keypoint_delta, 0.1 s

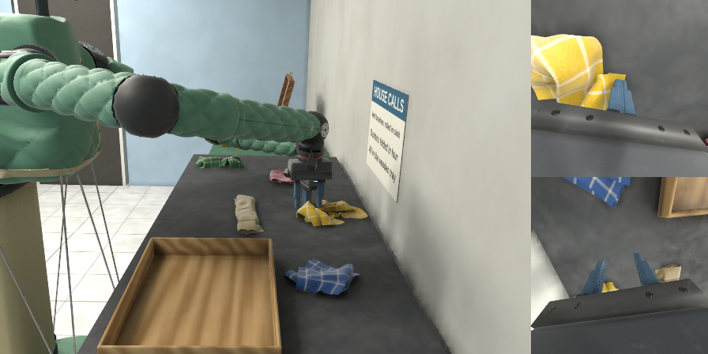R 126 446 1223, 0 100 0, -99 0 -17, 50. L 151 566 1521, 0 100 0, -37 0 93, 0. Base. Camera 1431, 1 29 96, 100 -2 0

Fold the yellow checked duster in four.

R500500500 L496503508502499502500499501 B500500500
